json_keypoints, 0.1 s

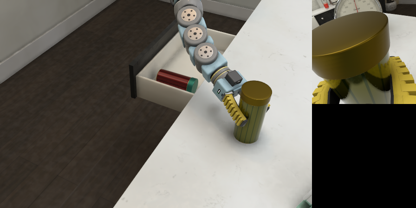R 652 -615 1008, 85 -44 -30, -47 -88 0, 68. Base. Camera 746 -1354 1677, -35 66 -67, 88 47 0
{"arm": {"points": [550.6, -561.4, 1043.4, 672.4, -576.0, 1007.9, 631.5, -653.6, 1007.7]}, "base": [0.0, 0.0, 0.000]}

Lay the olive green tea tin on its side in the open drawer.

{"arm": {"points": [549.2, -559.5, 1047.6, 668.9, -578.4, 1012.3, 632.5, -647.4, 1012.2]}, "base": [0.0, -0.2, 0.000]}
